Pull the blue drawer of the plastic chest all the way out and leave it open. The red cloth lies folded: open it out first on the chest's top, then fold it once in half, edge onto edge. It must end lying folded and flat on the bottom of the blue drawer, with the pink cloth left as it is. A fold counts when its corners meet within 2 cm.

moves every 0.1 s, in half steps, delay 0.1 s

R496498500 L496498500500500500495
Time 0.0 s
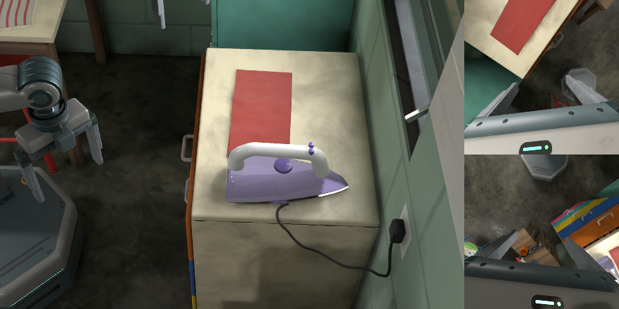C551 R425762441500600500574500567128e339701434 L479750557500600500426500433128e439677633

L492512504500504496500
L484536510500508490489
L477568523498516482500
L469596531497522476492
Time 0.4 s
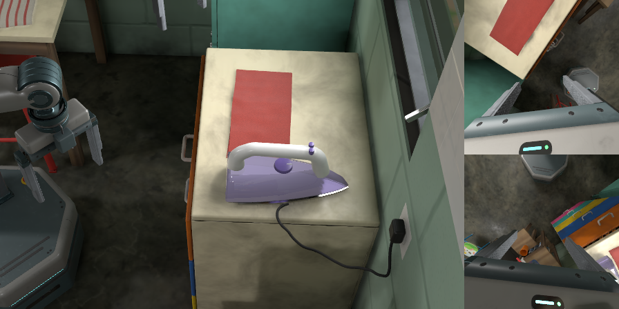C551 R425762440500600500574500567128e339701434 L477754558503600500424503435114e439678634

L465612535497526472500
L463618533497526472491
L467600527497524476500e496638562
L472576519498518482500
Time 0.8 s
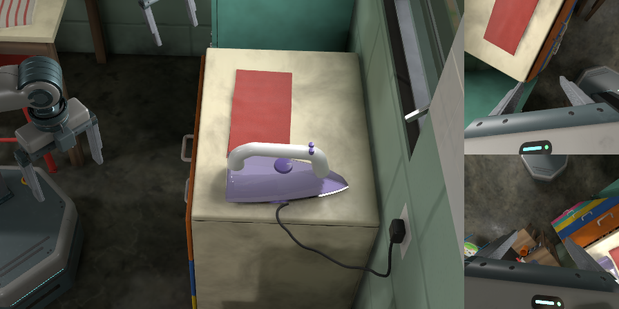C551 R425762441500600500574500567128e340701434 L473771563517598497417513445097e438695646

L480554512498514486500
L482544510500510488500
L484542510500510488500
L482548516500510488491
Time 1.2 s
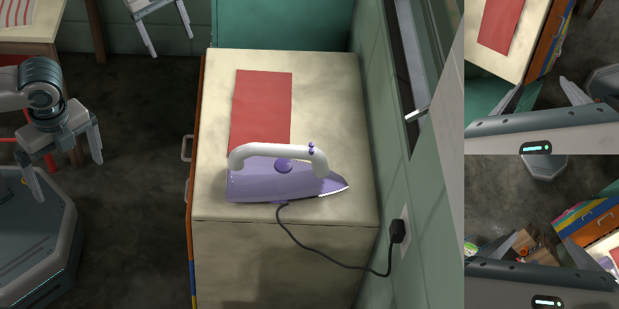C551 R425762441500600500574500567128e340701434 L469784565527596493414521454097e437722653

L478574521500516482500
L472598521497522476491
L470616513497526470500
L472620503497526468491
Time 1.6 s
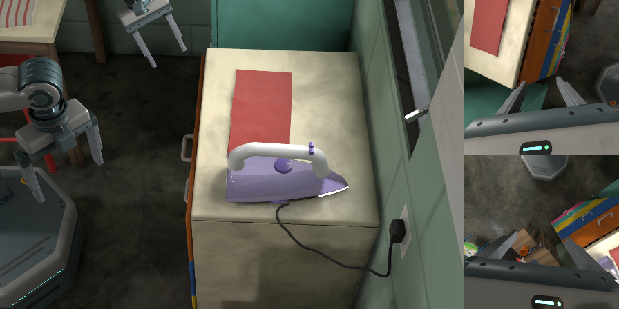C551 R425762441500600500574500567128e340701434 L466798568536592489412530463079e429750657

L478620487497528468500
L483620470497528468493
L491618454497528470500
L495614440497526470493
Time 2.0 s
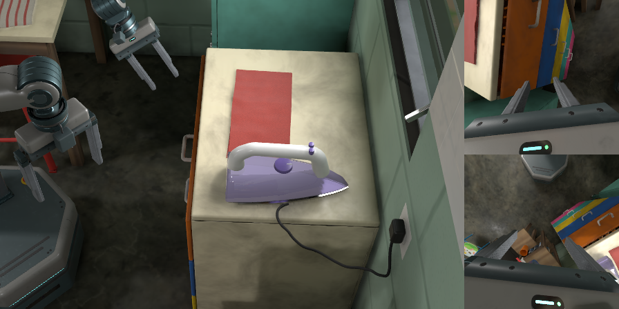C551 R425762441500600500574500567128e340701434 L463819566550584480414546477063e414768662

L502606426497526472500
L506600414495524474495
L512592404495522476500
L514586398495520478494
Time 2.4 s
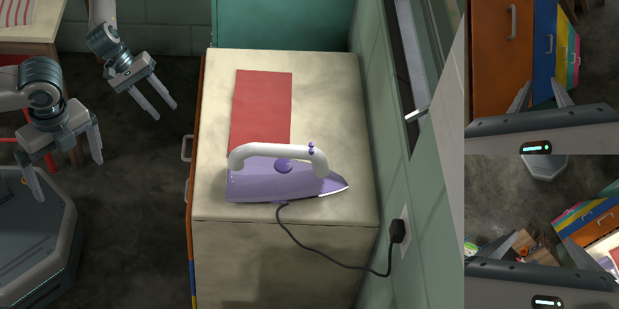C551 R425762441500600500574500567128e340701434 L463839553560575471420559489051e406783657

L517582394497520478500
L519580393498520480495
L519580393498520480500
L519576395498518480496
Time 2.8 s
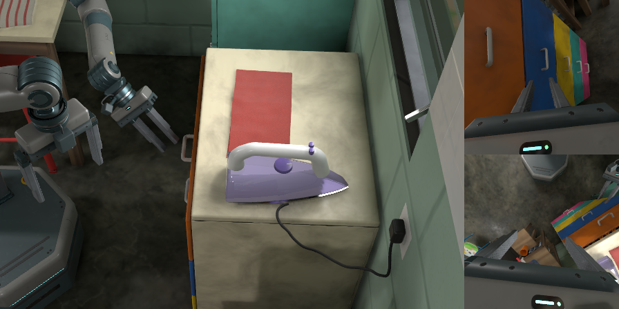C551 R425762441500600500574500567128e340701434 L466854535565566462427569497040e400799644

L518570406498516482500
L514556422498514484500
L509534450498510490500
hold
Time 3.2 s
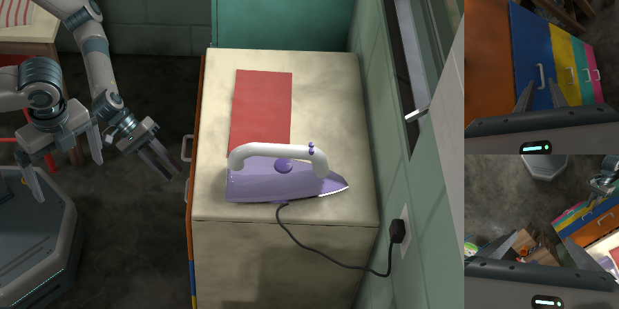C551 R425762441500600500574500567128e340701434 L469866520567559456435576503036e397809630

hold
hold
hold
hold
hold
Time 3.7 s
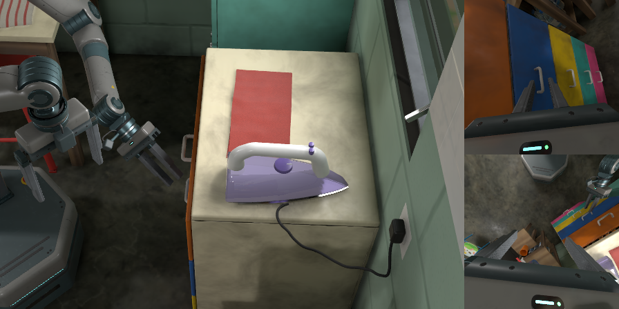C551 R425762441500600500574500567128e340701434 L469867518567558454436577503036e396811628

hold
L498494502
hold
hold
hold
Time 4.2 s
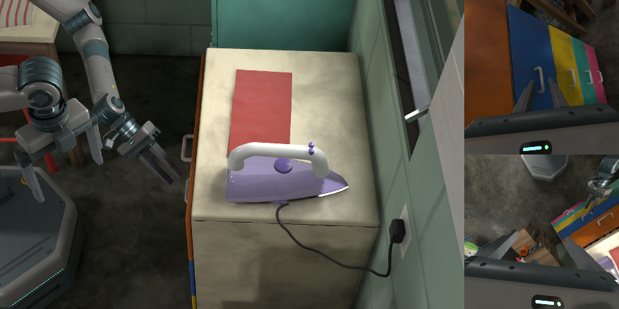C551 R425762441500600500574500567128e340701434 L469866518567558454436577503036e396810628

L510508492500500500497
L520518486500500500495
L530526479
L532526479500500500497
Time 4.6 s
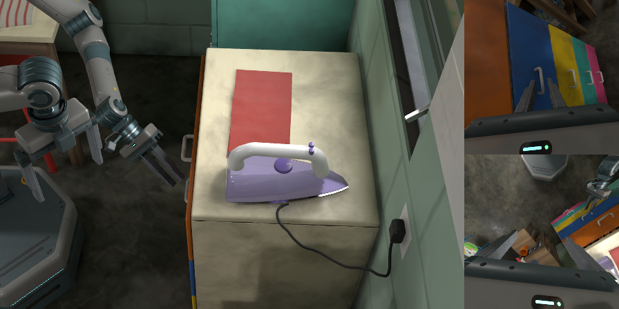C551 R425762441500600500574500567128e340701434 L472869517567558454436577503031e397811626

L532526479
L528524481
L518516488
hold
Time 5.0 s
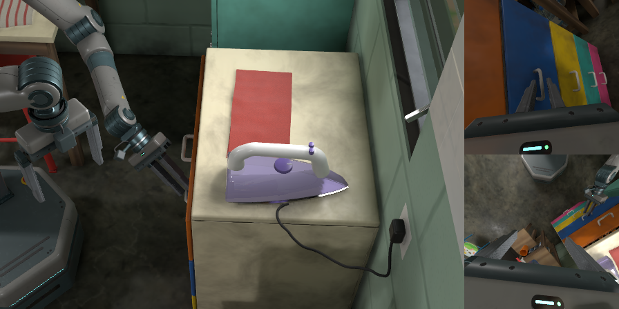C551 R425762441500600500574500567128e340701434 L477873513567558454436576503028e399812620

hold
L498498502500500500472
hold
hold
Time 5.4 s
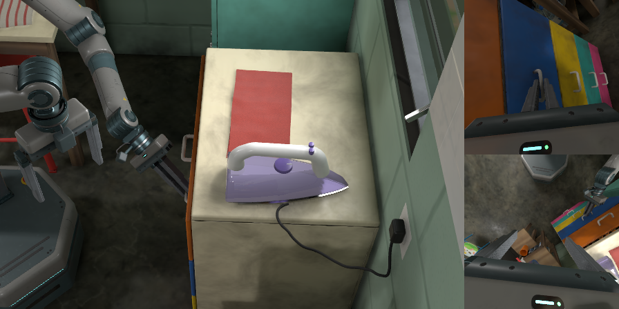C551 R425762441500600500574500567128e340701434 L478874513567558454436576503010e399812619

hold
L494498500
L476498503
L452498503
L416498504
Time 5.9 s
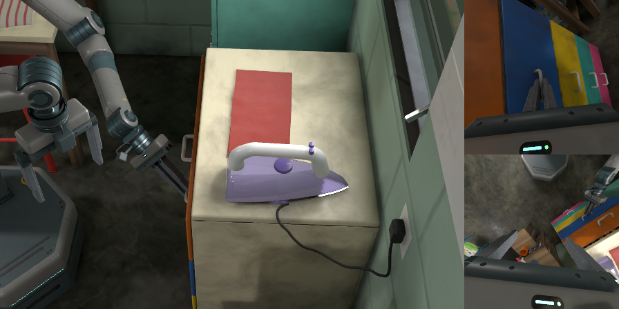C551 R425762441500600500574500567128e340701434 L478874513567558454436577502010e399813619

L386498507
L368500507
L364500507
L364500507
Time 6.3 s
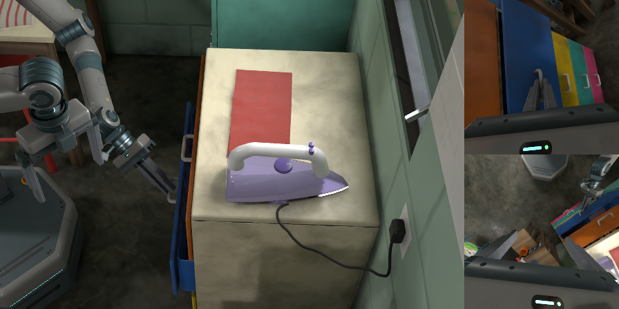C551 R425762441500600500574500567128e340701434 L463874513568557454436577502010e389816622

L364500507
L364500507
L362500507
L362500507
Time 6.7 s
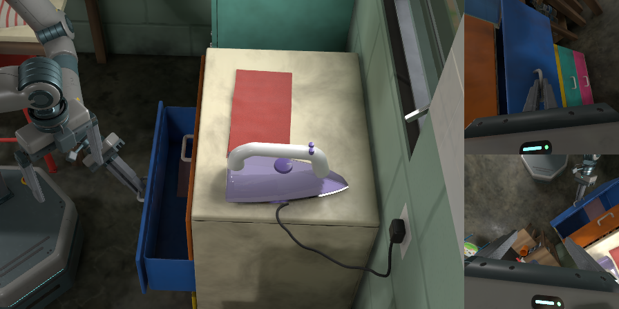C551 R425762441500600500574500567128e340701434 L445874514568557455437577502010e373819626

L364500507
L368500507
L374500507e418498512
L394500507e436496510
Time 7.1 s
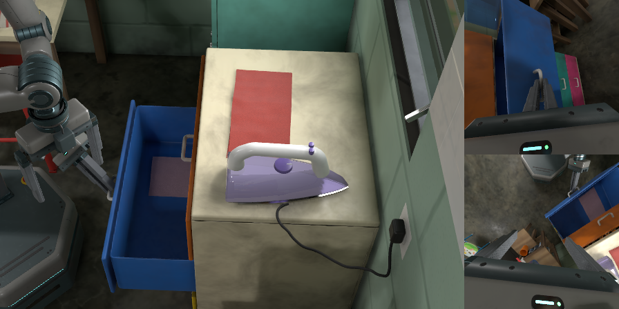C551 R425762441500600500574500567128e340701434 L423874515568557455437577502010e356821628

L416500504e454496507
L436500504e468496505
L450500503e474496503
L462500503e484498502
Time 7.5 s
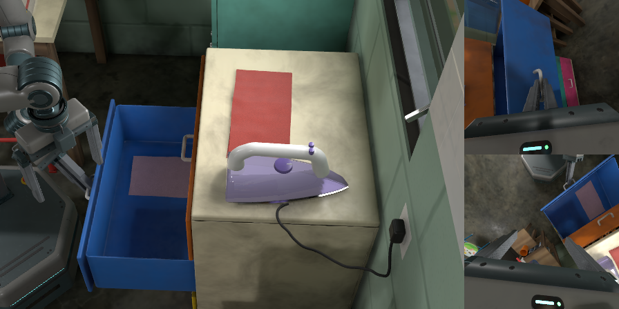C551 R425762441500600500574500567128e340701435 L407874516568557455437577502010e346820629

Le494500502
hold
hold
hold
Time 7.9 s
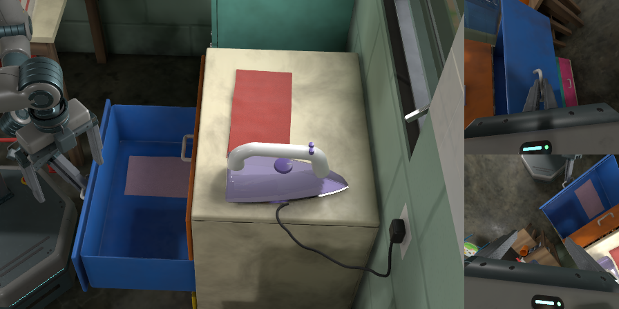C551 R425762441500600500574500567128e340701435 L405874516568557455437577502010e344820629

L488500500500502502526
L490498502
L486482512
L474466521500500500504
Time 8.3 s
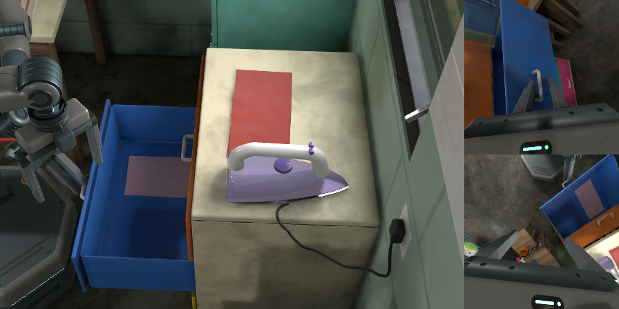C551 R425762441500600500574500567128e340701435 L403874516568558454436577503036e343820630

L469442523498498502500
R498500502500502500500 L470418519496494504507
R500500508504510498500 L484394510492490506500e482492508
R506504514506520496495 L498376504490486506509e488500494
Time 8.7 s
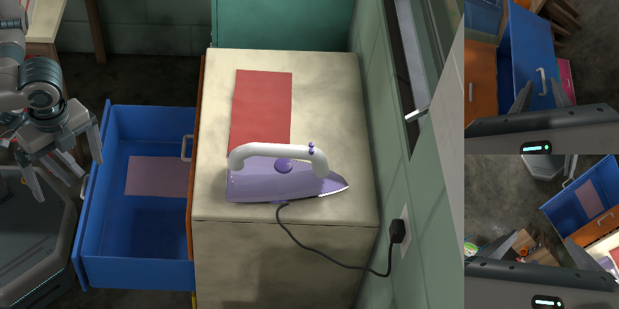C551 R425762441500600500574500567128e340701435 L399868519567558454435576502047e340817634

R514506518510530494500 L524372499486482508500
R519508522512538494497 L550378499484480510508
R521508526514542494500 L578394496482478512500
R523508527514542494497 L596408496482476512508
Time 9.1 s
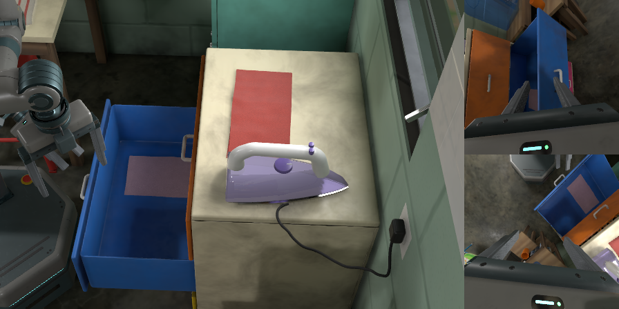C551 R427763443503600505584495555120e340702435 L402845520568559457431572490064e339818632

R521510528514542494500 L608418495480474512500
R521510528514542494497 L612420495480474512508
R519510528514542494500 L612422495480474512500
R521508526514542494496 L612422495480474512509
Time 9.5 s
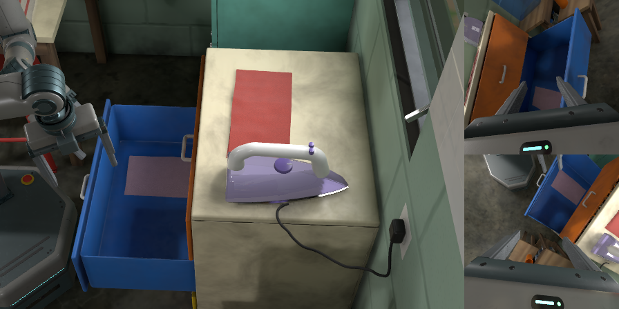C551 R431765448508599512594489531114e341705434 L420830519569560460428564472080e349823620

R521508526514542494500 L612422497478472515500
R521508526514542494497 L612422499476470517508
R521510528514542492500 L608422501476468517500
R519510528514542492497 L604424501476466517508
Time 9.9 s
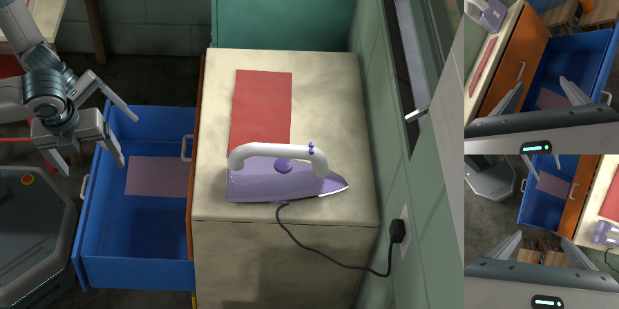C551 R436767452515597517599484505107e340707434 L440817519570561464429552452097e364827604

R519510528514542492500 L596428502474466519500
R519508526514542494497 L592430504474466519507
R521508526514542494500 L586434506474466519500
R521508528514542494497 L584436508474466519507
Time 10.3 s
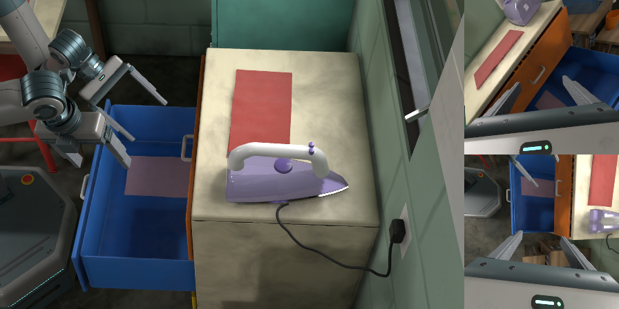C551 R440769457524595519595480478101e339710432 L458804519570564468436536432112e378825585

R519510528514542492500 L582436508474466517500
R519510528514542492497 L580438506474466517505
R519510528516542494500 L580442506476466519500
R519508526516542494497 L580448506478464521504
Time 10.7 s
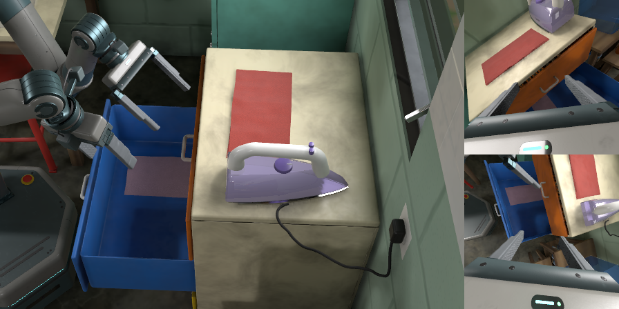C551 R444771462533592520586479453095e338711430 L473794520568567472448517416124e391819569

R521508526514542494500 L580458506483464522500
R521508526514542494496 L580468504487464524500
R521508528514542494500 L576482504493466528500
R519508528514542492497e506500506 L576492504497466530500
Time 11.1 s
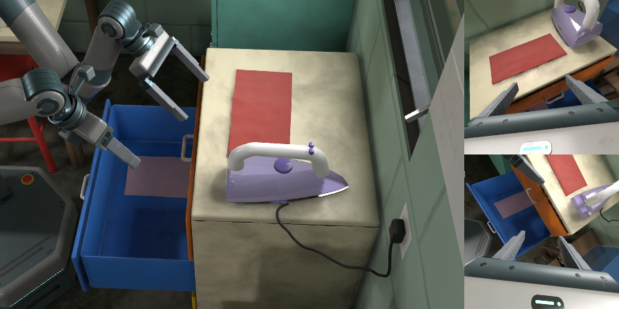C551 R448773466541589518570482431088e338712430 L488787521564574478466501406128e404809555

R519508526514542492500e508498510 L574500502499466532500e560424435
R519508526514542492497 L572504502501466532500e554418429
R519508528514542494500 L570506500501468532500e552412435
R521510528514542494497 L570508500503468532500
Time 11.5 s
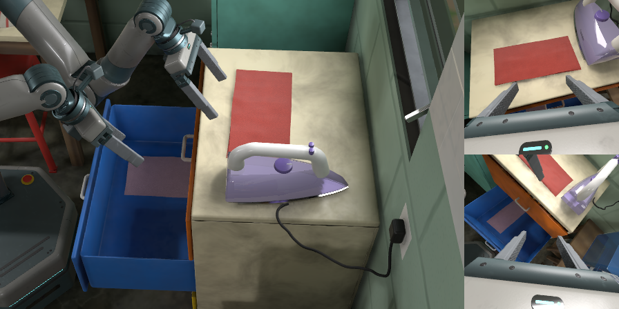C551 R452775470549586514549485414082e339712431 L501787521552585488487495401128e416796544

R521510528514542494500 L572508500501468532500
R521510528514542494497 L572508502501468532500
R519508528514542494500 L572506502501468532500
R519508526514542494500 L572506502501470530500
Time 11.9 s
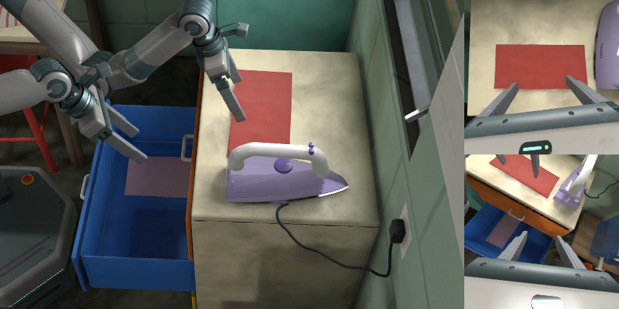C551 R456777474554584508529491405076e342712435 L513788521537593497505495400128e427779537

R517506522512538494500 L566506502501472528500
R512506520510530494500 L556506501501476524500
R506502512506520496500 L534502501500484514500
R500500506504510498497 L514498502500492506500
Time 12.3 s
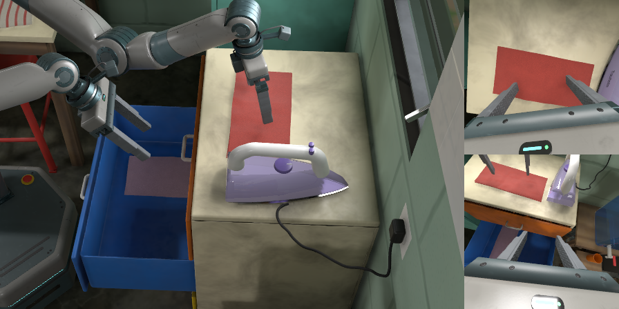C551 R460779479558581501503499400076e346712439 L527790521516599503525499403128e440758537

R498498502502504500497
R496496500500500500500
hold
L498498500
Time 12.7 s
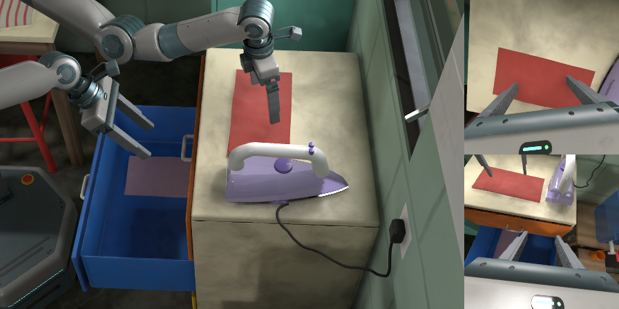C551 R460779480559581499498500400073e346713439 L529790522513599504529500404128e442753538

hold
R496498500
hold
hold
hold
